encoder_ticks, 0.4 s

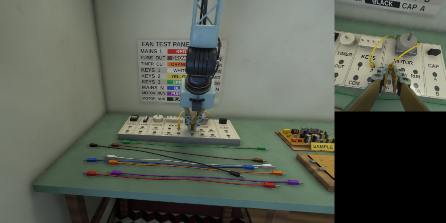R joints 64 53 122 30 -26 -5, 307 -737 67, 0 -50 -87, -100 0 0, 11. Torso joints 241. Base. Camera 361 2 416, 8 -93 -36, -100 -8 1
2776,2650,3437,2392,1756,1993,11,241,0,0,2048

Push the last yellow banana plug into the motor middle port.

2775,2648,3439,2393,1756,1993,21,241,0,0,2048
